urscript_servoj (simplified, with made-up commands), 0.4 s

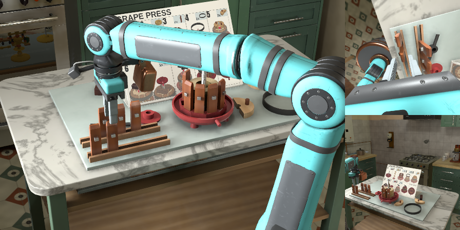R joints -23 -13 109 0 85 125, 482 175 136, 0 0 -100, 97 -22 0, 32. Camera -651 798 914, 69 -50 -52, -58 -81 1
servoj([-0.3936, -0.2347, 1.9020, -0.0001, 1.4776, 2.1903])
rq_move(181)

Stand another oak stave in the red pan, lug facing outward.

servoj([-0.3931, -0.2331, 1.9539, -0.0002, 1.4235, 2.1900])
